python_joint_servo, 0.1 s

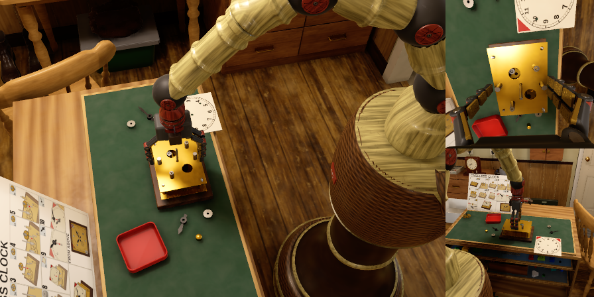R joints 2 31 33 79 0 36 -103, 652 -21 99, 0 0 -100, -98 -18 0, 123. Torso joints 385. Base. Camera 556 718 1220, -3 -57 -82, -100 1 3
arm.servo_j([0.038, 0.547, 0.572, 1.384, 0.009, 0.634, -1.799])
arm.gripper.move(0.123)
torso.move(0.385)
base.move(0.000, 0.000, 0.000)

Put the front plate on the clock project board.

arm.servo_j([0.038, 0.550, 0.572, 1.383, 0.007, 0.633, -1.798])
arm.gripper.move(0.083)
